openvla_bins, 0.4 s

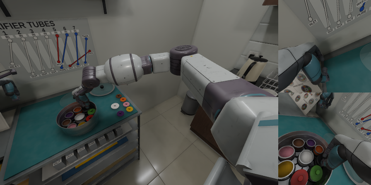R -346 83 691, 1 80 60, -90 -26 36, 1, tips 21 43 153, 24 72 155, 9 56 78. L -723 29 644, 0 78 62, 69 45 -57, 15, tips 24 -33 133, 26 -83 135, 8 -54 93. Base. Camera 1420, 0 -78 -62

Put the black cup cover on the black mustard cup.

128 128 128 128 128 128 18 127 121 129 127 134 128 128 128 128 128 128 128 128 128 128 33 128 128 128 128 128 128 128 128 128 128 128 128
